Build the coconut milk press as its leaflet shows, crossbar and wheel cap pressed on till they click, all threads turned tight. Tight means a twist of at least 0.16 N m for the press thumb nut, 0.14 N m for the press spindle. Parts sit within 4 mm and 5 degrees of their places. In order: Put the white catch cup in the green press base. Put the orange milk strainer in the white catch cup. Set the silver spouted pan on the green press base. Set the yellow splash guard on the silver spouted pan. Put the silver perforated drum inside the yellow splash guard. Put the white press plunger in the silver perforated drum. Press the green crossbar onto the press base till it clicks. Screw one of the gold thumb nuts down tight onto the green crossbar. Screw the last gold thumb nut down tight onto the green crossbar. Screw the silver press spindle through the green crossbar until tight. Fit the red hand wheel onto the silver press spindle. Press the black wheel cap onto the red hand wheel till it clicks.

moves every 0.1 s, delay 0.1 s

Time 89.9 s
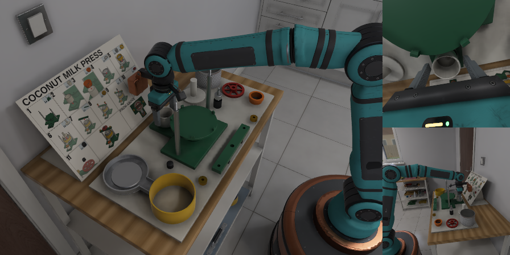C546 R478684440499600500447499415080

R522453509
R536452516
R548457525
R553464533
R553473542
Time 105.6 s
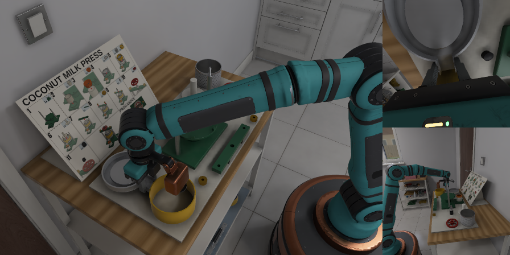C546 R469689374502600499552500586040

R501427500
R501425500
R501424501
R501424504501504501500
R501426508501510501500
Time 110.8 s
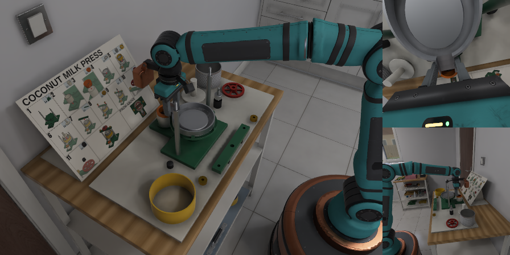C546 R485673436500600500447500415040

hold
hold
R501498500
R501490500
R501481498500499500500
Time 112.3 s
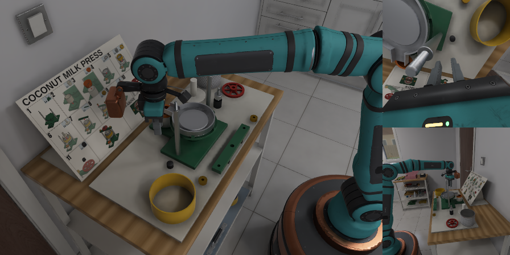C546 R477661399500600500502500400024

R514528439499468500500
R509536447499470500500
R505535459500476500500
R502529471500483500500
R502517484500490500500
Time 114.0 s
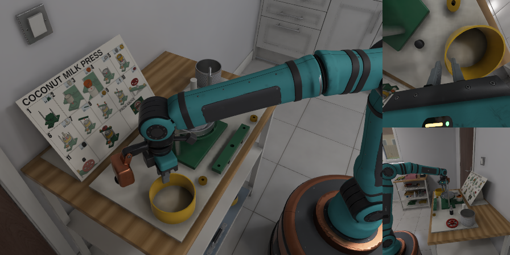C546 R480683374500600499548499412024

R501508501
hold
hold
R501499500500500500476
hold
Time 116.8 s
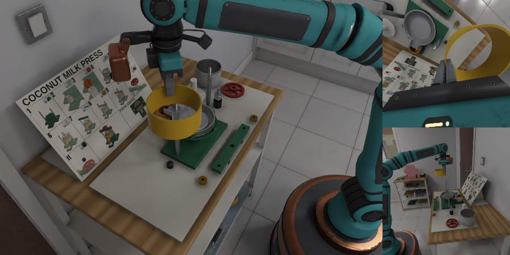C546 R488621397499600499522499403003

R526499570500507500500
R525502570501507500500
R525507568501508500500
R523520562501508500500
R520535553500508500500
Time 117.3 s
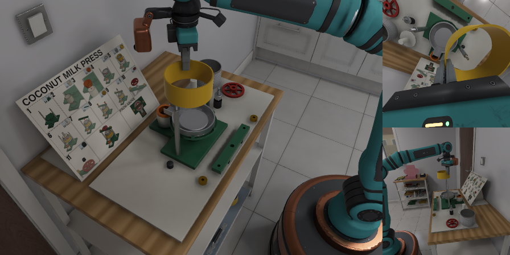C546 R498621425499600499513499401003

R514552537500508500500
R509563522500508500500
R505566509501507500500
R503563503501506500500
R502552501500505500500
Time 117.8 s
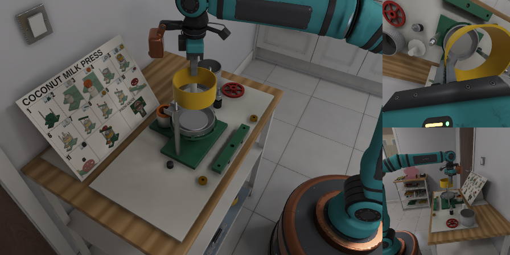C546 R503641439499600499502499400003

R501538500
R501522500
hold
hold
hold
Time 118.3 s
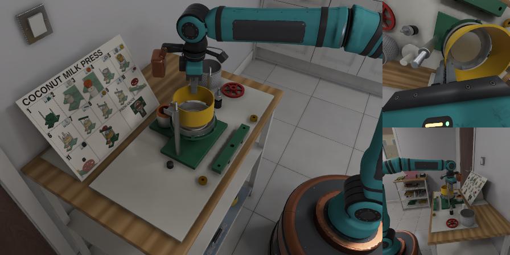C546 R503656440499600499497499400003

hold
R502503500
R502508500
R502514500501501500500
R501516500
R501516500
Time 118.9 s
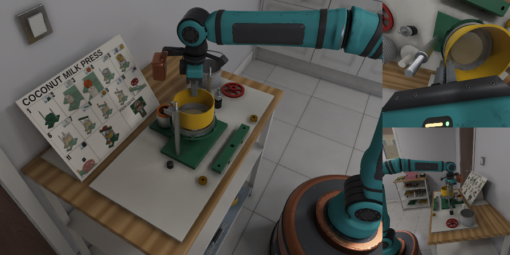C546 R503660440499600500497500400003

R501515500
R502510500
hold
hold
hold
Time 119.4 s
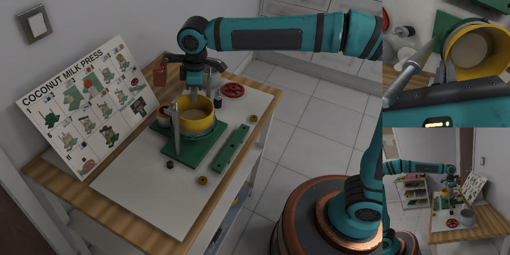C546 R503665440500600500497500400003

R501499500500499500521
hold
hold
hold
R501497500
R501491500
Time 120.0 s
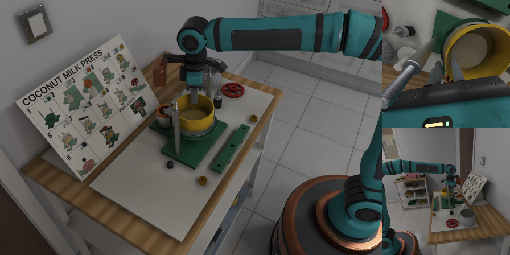C546 R503665440500600500497500400024

R502483501
R503472507
R506465516
R511469533
R515477549
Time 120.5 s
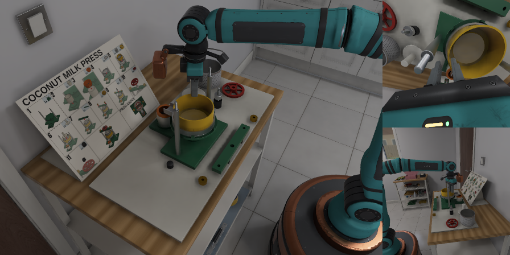C546 R504657442500600500497500400024

R519488561
R520494566
R521500567
R521506566
R520516563
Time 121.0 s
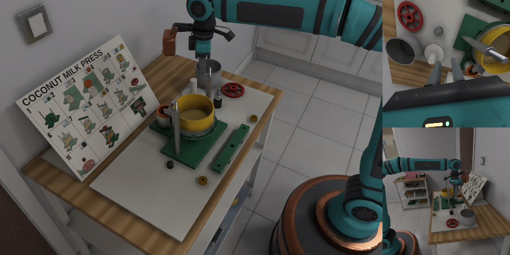C546 R511653466499600500497500400024

R518527559
R515537550
R513541541
R510537530
R507529520
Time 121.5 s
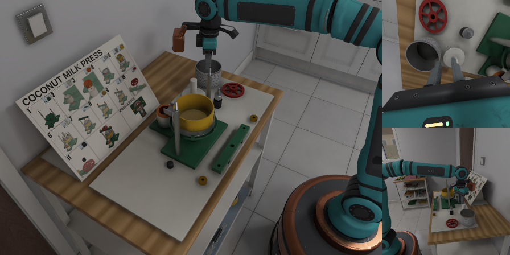C546 R517665487500600500497500400024

R504516511
hold
R502501501500501500500
hold
hold
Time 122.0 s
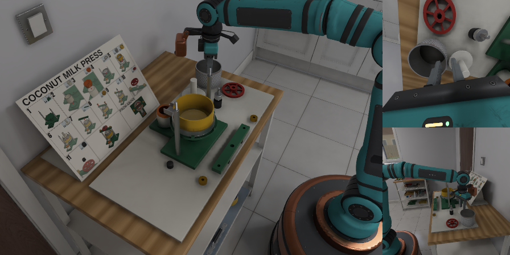C546 R519671491500600500497500400024

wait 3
R500499499
hold
hold
R500507499
R500515500500499500500
R500523500
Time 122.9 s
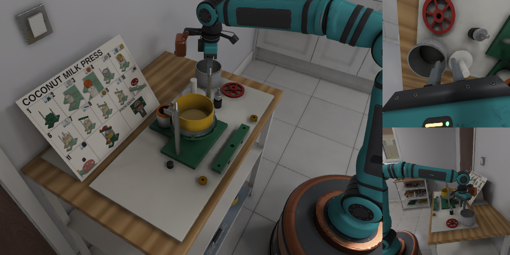C546 R518671491500600500497500400024

R500524500
R501518500
hold
hold
hold
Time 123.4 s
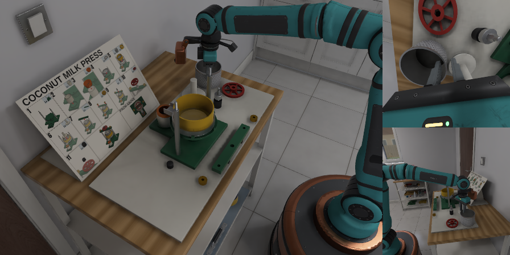C546 R518679491500600500497500400024

R501499499501500500476
hold
hold
R500499499500500500500
hold
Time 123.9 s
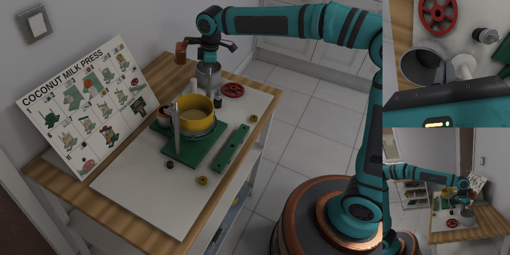C546 R518680491500600500497500400003

hold
R501491500
R501481500500498500500
R501464500500493500500
R501448500500486500500
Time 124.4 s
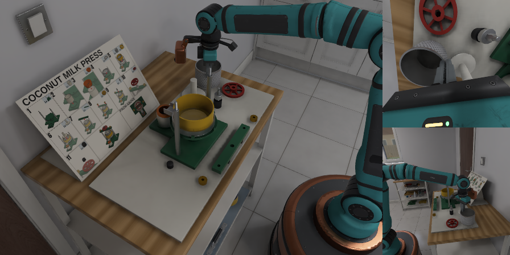C546 R518677491500600500498500400003

R501435499500478500500
R500428499501472500500
R499426496501467500500
R495427491501464501500
R487436479500461500500
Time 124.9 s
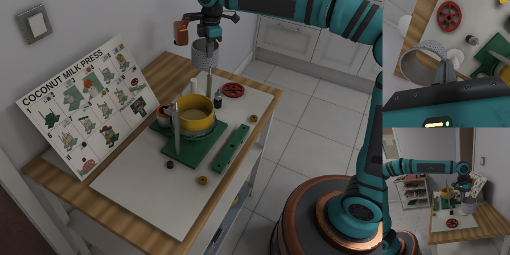C546 R518652491500600500531500405003

R478448466500459500500
R471466452500459500500
R467481443500461500500
R471492436500463500500
R477497432500463501500
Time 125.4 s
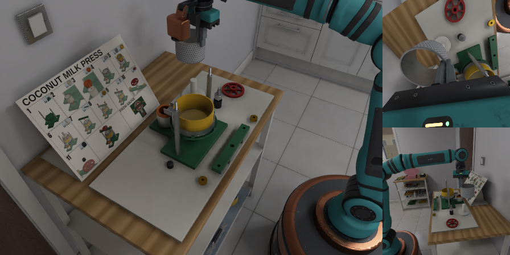C546 R508636475500600500577500436003

R488499429500463501500
R500498427500463501500
R512498428500463501500
R521499431500464500500
R528500436500466500500
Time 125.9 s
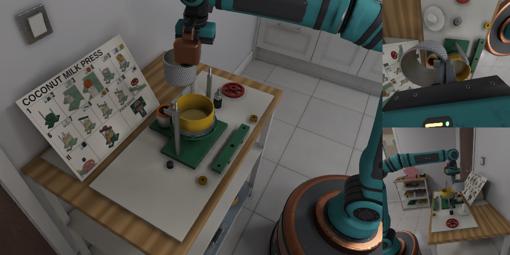C546 R505636447500600500598500482003

R531502442499469500500
R527505454499474501500
R520507468499480501500
R512506482500488501500
hold
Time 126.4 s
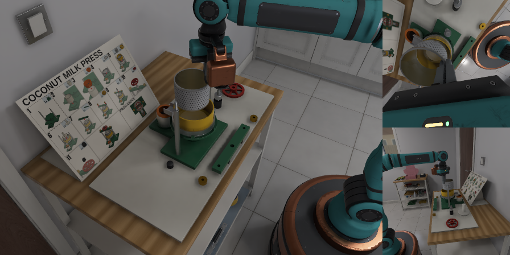C546 R514638428500600500598500520003

hold
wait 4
R502498501
hold
hold
R501505501499500501500
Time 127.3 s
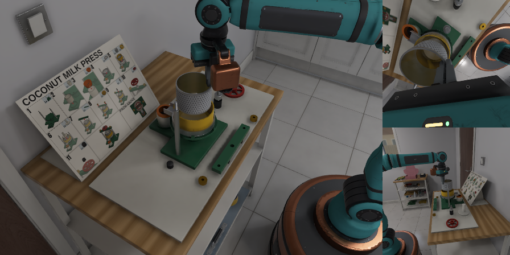C546 R515639427500600500597500523003

R501513501
R501525501
R501534501
R501537501
R501535501
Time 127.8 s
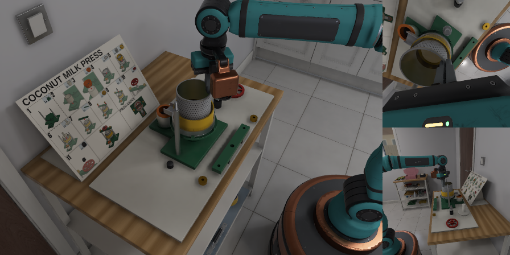C546 R515647427500600500597500523003

R501527501
R502521500
R502512500
hold
hold
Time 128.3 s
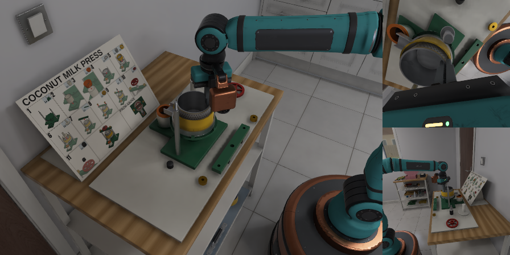C546 R515657427500600500597500523003

hold
R501500500499500500521
hold
hold
hold
R501497500
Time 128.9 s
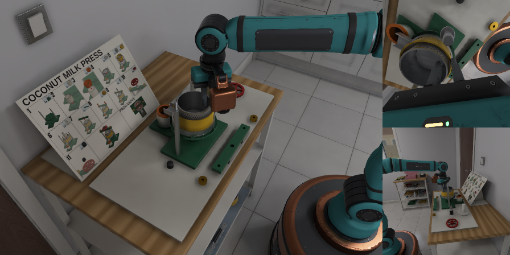C546 R515658427500600499597500523024

R501490500
R501480502500501500500
R499465510500506500500
R498453521500514500500
R498449536500525500500
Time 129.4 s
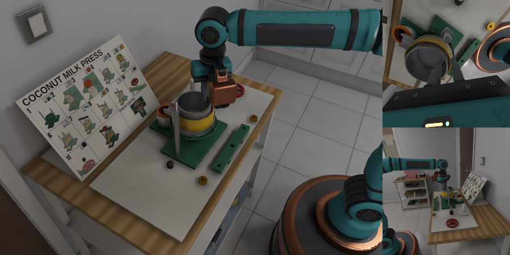C546 R515651429500600499598500520024

R500452550500534500500
R505465562501541500500
R506480569501545500522
R498492571501548500500
R485499568500549500500
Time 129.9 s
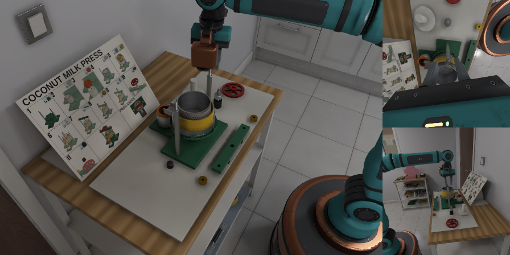C546 R515637450500600499596500472046

R474514561500545500500
R470530553500540500500
R476548542501532500500
R483559534501526500500
R491565527501520500500
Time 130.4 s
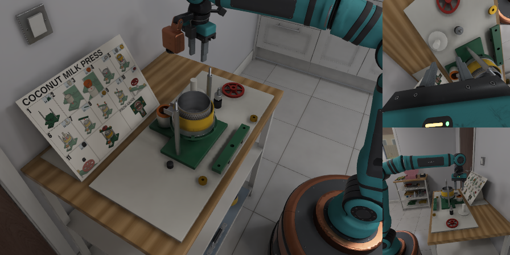C546 R506646472499600499565499424046

R495565522501516500500
R497554517501512500500
R498540512500509500500
R499522507
hold
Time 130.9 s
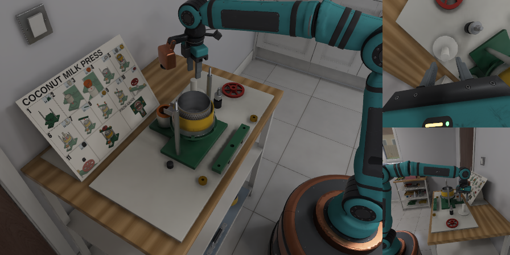C546 R504668480500600500549500413046

R501503501
hold
hold
hold
R501504500
R501509500
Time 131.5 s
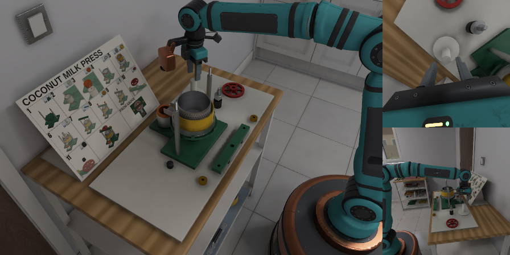C546 R504670480500600499548499412046

R500518500501500500500
R500524500
R500525500
R501521500
R501512500
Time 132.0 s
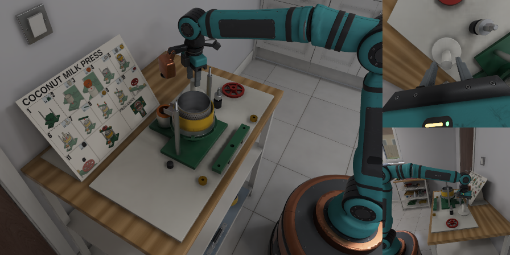C546 R503678481500600500548500412046

hold
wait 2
R501498500500500501460
R501498500500500501460
R501498500500500500460
hold
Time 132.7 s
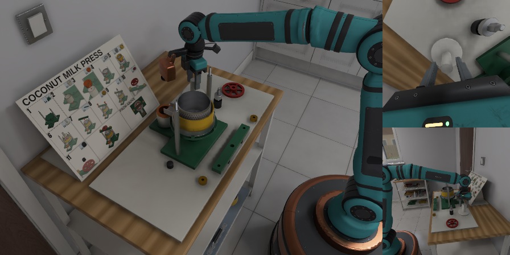C546 R503681481499600500548500412046

hold
R501499499500500500460
hold
hold
hold
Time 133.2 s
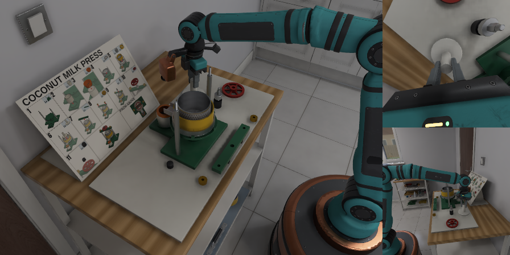C546 R503681481500600500548500412025

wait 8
R500490499
R500480499
R501462500500502500500
R502448500500503500500
R501434500500504500500
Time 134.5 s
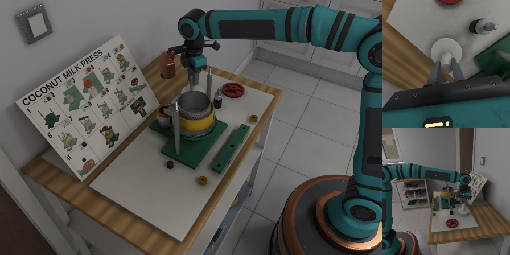C546 R503676480500600500548500412025

R501428499500505500500
R500425498500505500500
R499425495500506500500
R495430484500506500500
R491439470500507500500
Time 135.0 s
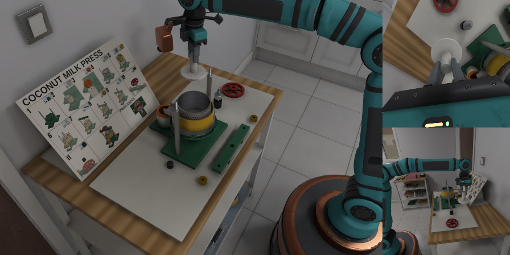C546 R503649480500600500542500409025

R486458452500506500500
R483476439500506500500
R486490431500506500500
R491496427500506501500
R500497426500506501500
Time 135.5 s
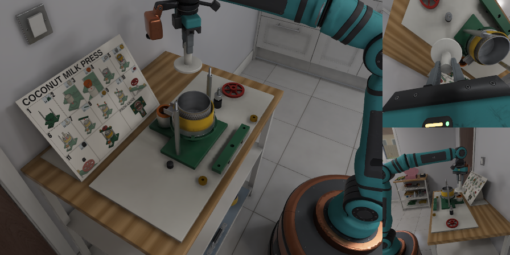C546 R498633462500600500534500406025

R508498426500506501500
R514499429499505500500
R518500435499505500500
R517503449499504500500
R514505464
